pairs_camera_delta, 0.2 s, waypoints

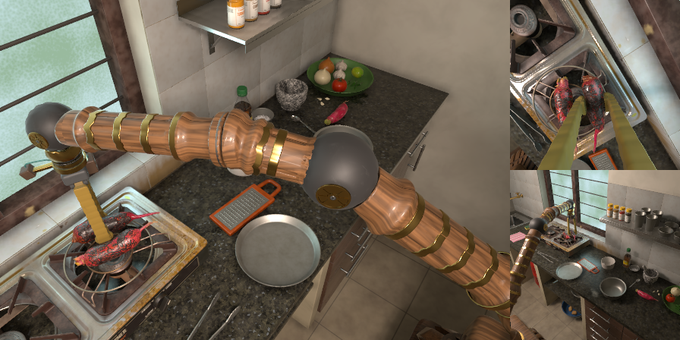R -395 140 973, 0 71 71, -45 -63 63, 46. Camera 947, 0 -71 -71

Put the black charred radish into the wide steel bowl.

position x=+5 y=-32 z=-28 rotation rx=-0.1 ry=-0.1 rz=-0.1 grip=-10
